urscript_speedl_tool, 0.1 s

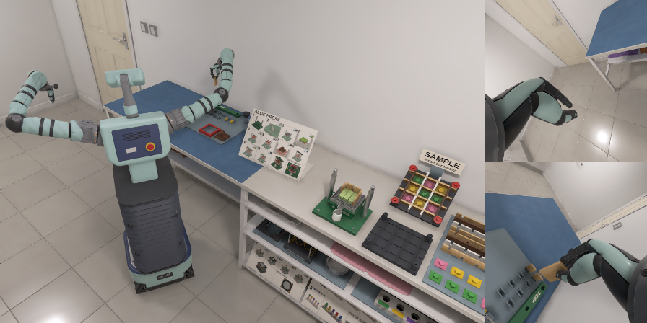R -153 928 2125, 4 99 9, -86 -1 51, 3, tips 13 32 104, 21 47 106, 5 48 105. L -1055 925 1743, 0 100 0, 28 0 -96, 1, tips 13 -29 104, 13 -49 105, 6 -37 62. Base. Camera 1240, 2 61 79, 100 -3 0

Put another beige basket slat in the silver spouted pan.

speedl(in_tool([0.022, -0.017, -0.099, -0.01, 0.00, -0.06]), a=5) # right
rq_move(255) # right
set_thumb([0.000, 0.000, 0.000]) # right
set_index([0.000, 0.000, 0.000]) # right
set_middle([0.000, 0.000, 0.000]) # right
speedl(in_tool([0.000, 0.000, 0.000, 0.00, 0.00, 0.00]), a=5) # left
rq_move(252) # left
set_thumb([0.000, 0.000, 0.000]) # left
set_index([0.000, 0.000, 0.000]) # left
set_middle([0.000, 0.000, 0.000]) # left
set_base([0.000, 0.000, 0.00])
